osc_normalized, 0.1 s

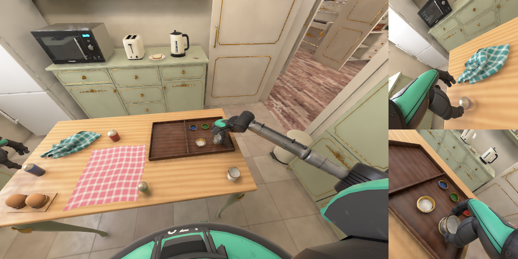R 492 -194 48, -1 0 -100, 97 25 -1, 41, tips 15 17 125, 24 72 125, 7 73 125, -10 43 56, -22 42 51. L 449 642 101, 0 -1 -100, -93 -37 0, 60, tips 15 -10 124, 24 -84 125, 6 -84 125, -10 -40 66, -21 -39 59. Base. Head -8 46. Camera 90 -11 566, 67 -10 -74, -14 -99 0

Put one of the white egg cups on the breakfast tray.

[0.000, 0.000, 0.000, 0.000, 0.000, 0.000, 0.45, 0.000, -0.028, 0.003, 0.000, 0.013, 0.000, 0.000, 0.019, 0.003, 0.000, 0.000, 0.000, 0.000, 0.000, 0.000, 0.000, 0.000, 0.000, 0.000, 0.000, 0.000, -0.25, 0.000, 0.000, 0.000, 0.000, 0.000, 0.000, 0.000, 0.000, 0.000, 0.000, 0.000, 0.000, 0.000, 0.000, 0.000, 0.000, 0.000, 0.000, 0.000, 0.000]
